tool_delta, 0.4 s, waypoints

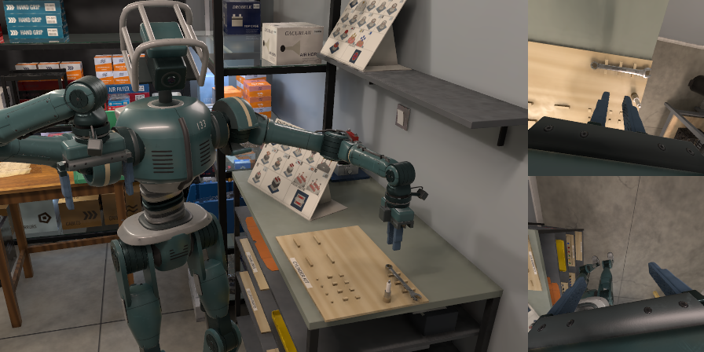R -328 424 875, 0 100 0, -82 0 -57, 110. L 373 697 1155, 3 100 -2, 19 -3 -98, 24. Base. Camera 842, 0 40 92, 100 -1 0

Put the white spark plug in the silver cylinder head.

R500500500 L462575532503496490500
